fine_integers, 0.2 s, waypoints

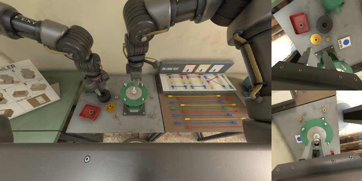R 440 -2 292, 0 -1 -100, -100 0 0, 28. L 428 196 231, 3 4 -100, 77 -64 0, 42. Base. Head 0 55. Camera 122 1 667, 57 0 -82, 0 -100 0
43981,-248,29155,22196,-22146,31,2753,42842,19632,23069,-28219,-13266,-766,4201,0,0,0,-15,9603

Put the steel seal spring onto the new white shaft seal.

44384,1352,26955,22313,-22131,-3,0,42842,19632,15069,-23509,-20724,-62,4201,-1,0,0,24,9589
